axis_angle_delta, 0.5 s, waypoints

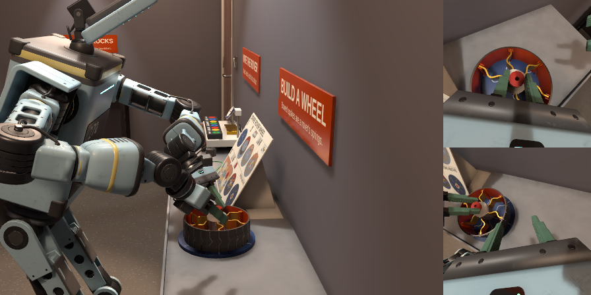R 470 -333 154, 55 44 -71, 62 -78 0, 60. L 472 -165 102, 53 -48 -70, -66 -75 1, 31. Camera 496 -1443 630, -1 96 -27, 100 1 0

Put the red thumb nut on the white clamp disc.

right position: 0.0 0.0 0.0
left rotation: 0.99 -0.06 -0.16 0.1; gripper: 4.4
